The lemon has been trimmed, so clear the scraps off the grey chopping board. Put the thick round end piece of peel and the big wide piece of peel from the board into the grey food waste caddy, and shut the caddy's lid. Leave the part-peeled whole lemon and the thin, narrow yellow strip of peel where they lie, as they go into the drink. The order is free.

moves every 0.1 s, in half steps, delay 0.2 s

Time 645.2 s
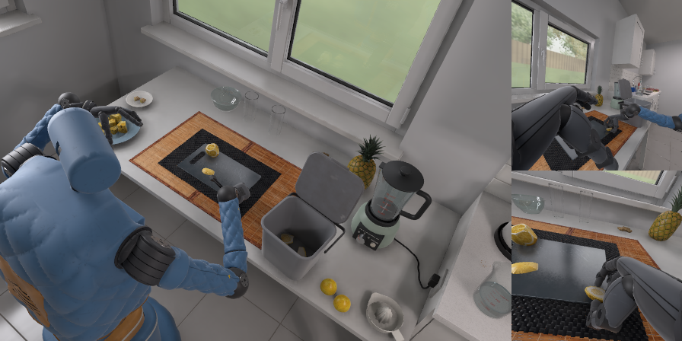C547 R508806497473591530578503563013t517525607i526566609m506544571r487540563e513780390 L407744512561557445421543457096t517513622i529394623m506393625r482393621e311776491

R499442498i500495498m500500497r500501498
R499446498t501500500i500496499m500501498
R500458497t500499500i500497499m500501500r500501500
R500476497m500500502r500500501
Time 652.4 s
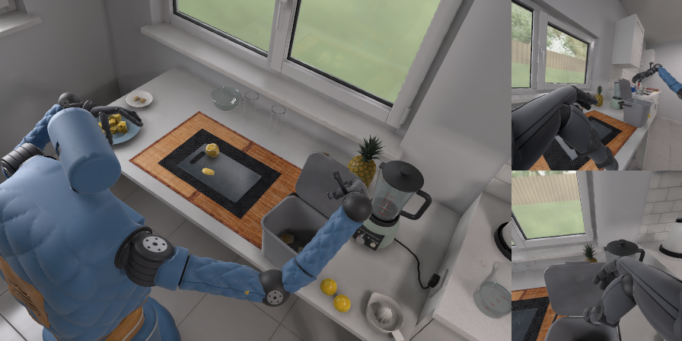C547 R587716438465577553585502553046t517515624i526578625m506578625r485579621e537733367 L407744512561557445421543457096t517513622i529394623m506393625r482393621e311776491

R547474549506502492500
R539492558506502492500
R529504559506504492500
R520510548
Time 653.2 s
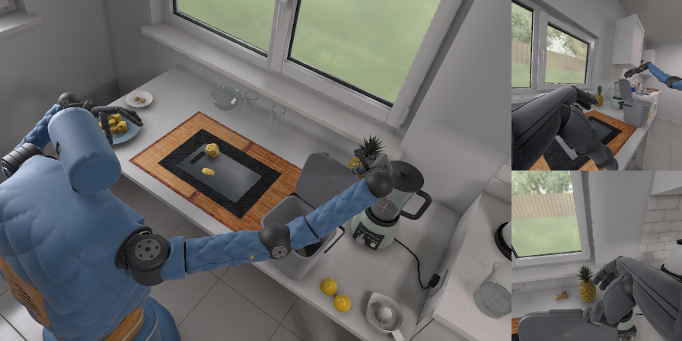C547 R604708456473575560586490551046t517515624i526578625m506578625r485579621e536715389 L407744512561557445421543457096t517513622i529394623m506393625r482393621e311776491

hold
hold
hold
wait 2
R495516491
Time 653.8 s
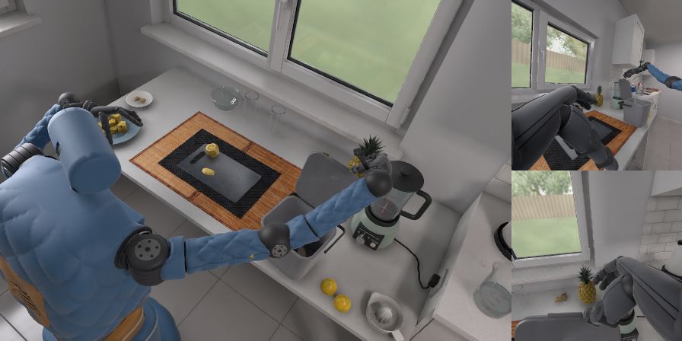C547 R605708458474575561586489550046t517515624i526578625m506578625r485579621e536715389 L407744512561557445421543457096t517513622i529394623m506393625r482393621e311776491

R491536484
R490546482
R487546482
R486540483
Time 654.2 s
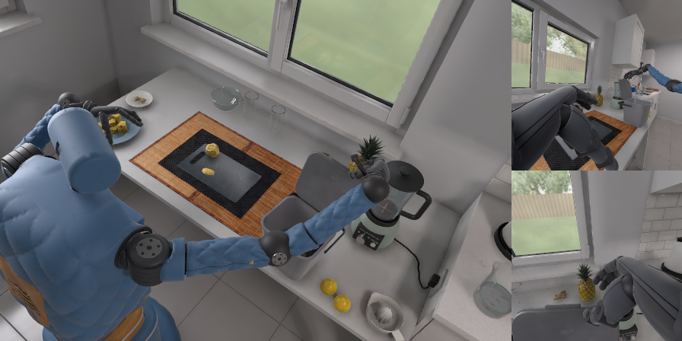C547 R604714456474575561586489550046t517515624i526578625m506578625r485579621e537721387 L407744512561557445421543457096t517513622i529394623m506393625r482393621e311776491

R484528485502500499500
R477508480502498493500
R465492472504496489500
R456482461504496486500
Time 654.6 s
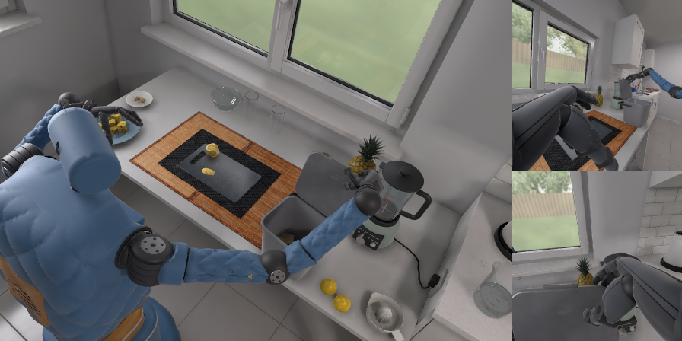C547 R601722452475575561586487550046t517515624i526578625m506578625r485579621e537732379 L407744512561557445421543457096t517513622i529394623m506393625r482393621e311776491

R448484455504494483500e490528427
R444492453506492482500
R444498453505492485500
R445506455505494485500e476538439
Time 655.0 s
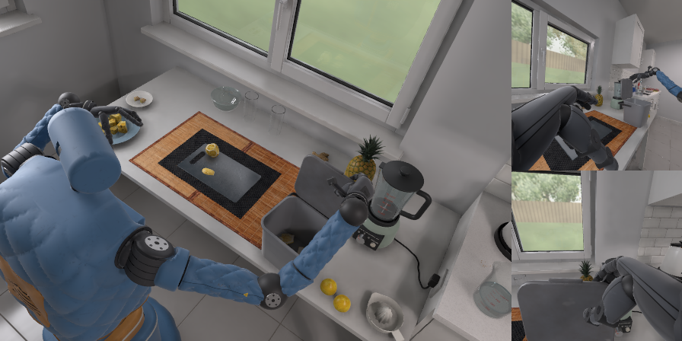C547 R592720444482576563582475552046t517515624i526578625m506578625r485579621e535739366 L407744512561557445421543457096t517513622i529394623m506393625r482393621e311776491

R447514456506494482500e473552452
R450522456504492483500e468560462
R451528458504492483500e465566477
R453534461504494483500
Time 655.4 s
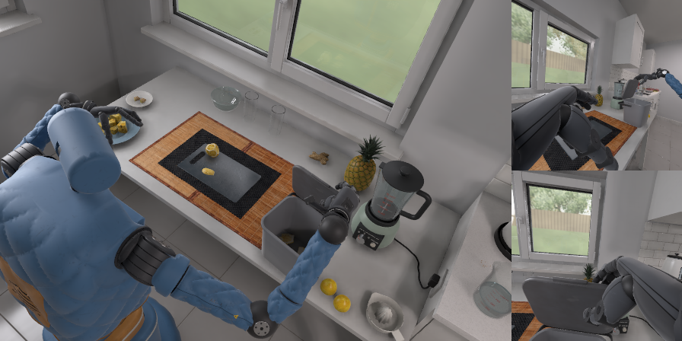C547 R580722435490575565575463555046t517515624i526578625m506578625r485579621e530748350 L407744512561557445421543457096t517513622i529394623m506393625r482393621e311776491

R458540463504494483500
R460546466504494483500
R463550469504494483500
R467554473506492482500
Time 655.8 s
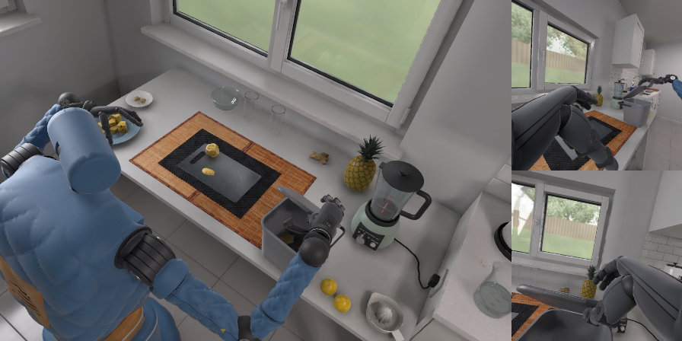C547 R570730426497573568567451556047t517515624i526578625m506578625r485579621e521764346 L407744512561557445421543457096t517513622i529394623m506393625r482393621e311776491

R471556478506492482500t500501500
R474560482504494483500
R478560487504494483500
R482550492504494486500
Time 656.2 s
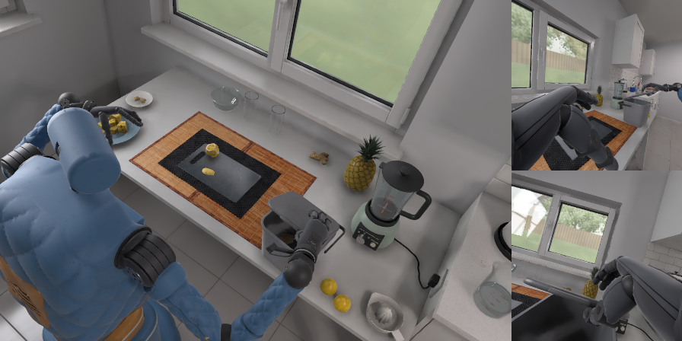C547 R564742421504571571556440557047t517515624i526578625m506578625r485579621e508779346 L407744512561557445421543457096t517513622i529394623m506393625r482393621e311776491

R484538490504496489500
R480522483
R475506477
R473502471
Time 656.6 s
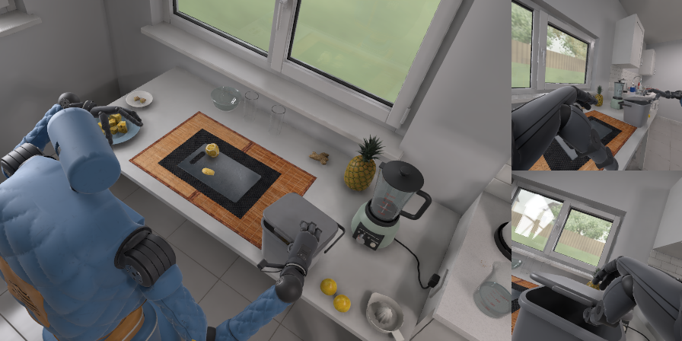C547 R560753419508568573548433557046t517515624i526578625m506578625r485579621e496789347 L407744512561557445421543457096t517513622i529394623m506393625r482393621e311776491

R473504471500498500500
R477506473
R479508476
R487506485
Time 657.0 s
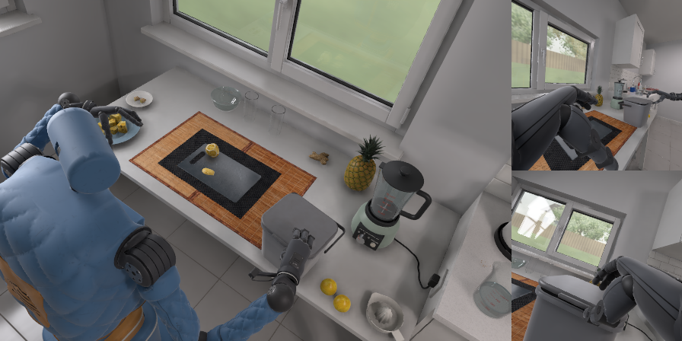C547 R554754413508568573547433557046t517516624i526578625m506578625r485579621e490791345 L407744512561557445421543457096t517513622i529394623m506393625r482393621e311776491

hold
hold
hold
hold
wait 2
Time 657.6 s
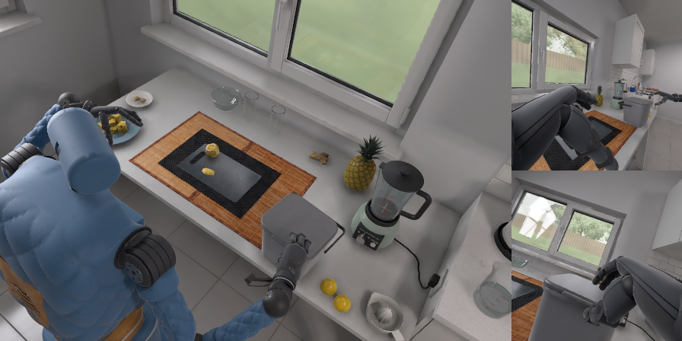C547 R552755411508568573547433557046t517516624i526578625m506578625r485579621e487792343 L407744512561557445421543457096t517513622i529394623m506393625r482393621e311776491

hold
R492484491t500494500i500505500m500505500r500505500
R486468483t500489500i501510500m500511500r499511500
R483448480t500484500i501515500m500516500r499515500
R484434482
R485426486
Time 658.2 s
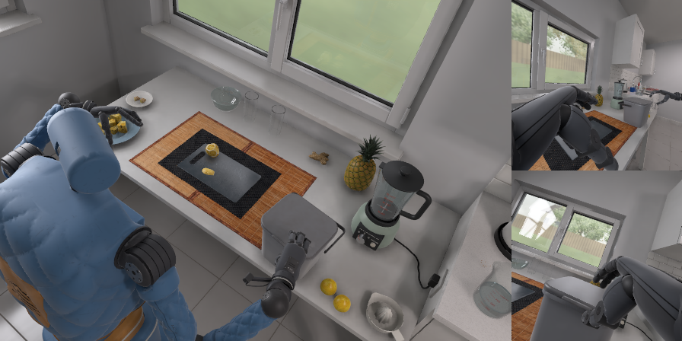C547 R550751409508568573547433557061t517508624i527586625m506586625r484586621e487791342 L407744512561557445421543457096t517513622i529394623m506393625r482393621e311776491

R488424489e549466490
R492432491i500501500r500501500
R495444494
R497460497
